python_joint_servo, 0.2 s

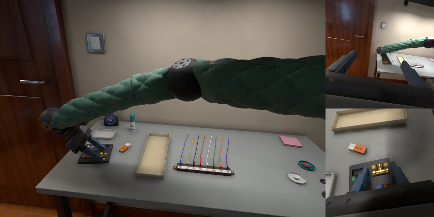R joints 84 -3 -118 43 -83 111 168, 891 -3 31, -40 -59 -70, -83 56 0, 52. L joints 2 48 32 117 111 -62 139, 646 532 394, 67 -74 -7, -74 -67 -6, 110. Torso joints 669. Camera 268 198 495, 71 -59 -40, -63 -78 3
right.servo_j([1.472, -0.052, -2.052, 0.748, -1.443, 1.944, 2.932])
right.gripper.move(0.052)
left.servo_j([0.035, 0.843, 0.555, 2.036, 1.933, -1.086, 2.431])
left.gripper.move(0.110)
torso.move(0.669)

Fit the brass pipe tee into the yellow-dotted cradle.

right.servo_j([1.502, -0.032, -2.045, 0.800, -1.438, 1.956, 2.940])
